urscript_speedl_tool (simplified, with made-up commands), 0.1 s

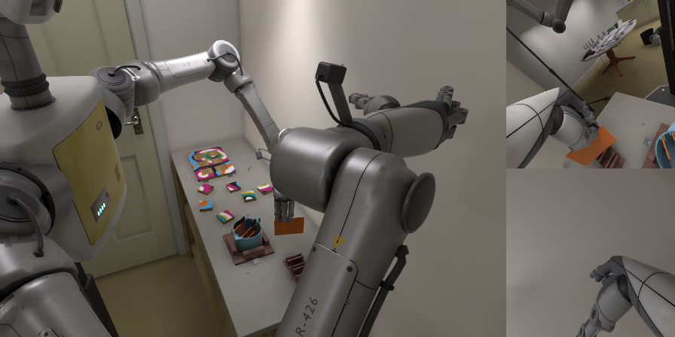R 208 183 452, 21 7 98, 98 -2 -21, 104, tips 9 -10 133, 25 112 135, 7 113 135, -11 113 131. L 72 702 778, 1 100 -9, 5 9 99, 0, tips 18 -47 131, 23 -61 133, 6 -59 132, -11 -67 131. Camera 917, -1 56 83, 100 2 0

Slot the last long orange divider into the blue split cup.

right: speedl(in_tool([0.000, 0.000, 0.000, 0.00, 0.00, 0.00]), a=5)
right: rq_move(0)
right: set_thumb([0.000, 0.000, 0.000])
right: set_index([0.000, 0.000, 0.000])
right: set_middle([0.000, 0.000, 0.000])
right: set_ring([0.000, 0.000, 0.000])
left: speedl(in_tool([0.083, 0.026, -0.001, 0.01, 0.07, 1.12]), a=5)
left: rq_move(254)
left: set_thumb([0.000, 0.000, 0.000])
left: set_index([0.000, 0.000, 0.000])
left: set_middle([0.000, 0.000, 0.000])
left: set_ring([0.000, 0.000, 0.000])
